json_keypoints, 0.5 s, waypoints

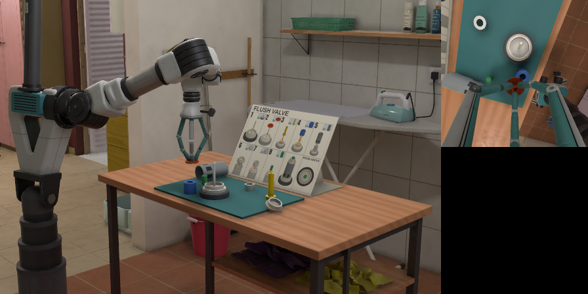R 421 -335 131, 1 0 -100, -89 46 0, 12, tips 0 -10 199, 12 7 199, -11 8 199. Base. Camera -1396 -1638 671, 82 53 -22, 55 -84 0
{"arm": {"points": [420.4, -335.7, 250.7, 435.6, -342.7, 130.8, 406.9, -327.7, 130.6], "thumb": [0.0, -10.4, 198.6], "index": [11.8, 7.1, 198.8], "middle": [-11.4, 7.5, 199.0]}, "base": [0.0, 0.0, 0.000]}

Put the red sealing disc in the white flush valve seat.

{"arm": {"points": [413.4, -434.4, 270.6, 424.0, -437.4, 150.7, 404.5, -432.9, 150.5], "thumb": [0.0, -0.8, 195.0], "index": [-3.2, 1.1, 193.8], "middle": [3.2, 0.0, 193.7]}, "base": [-0.1, 0.1, 0.000]}
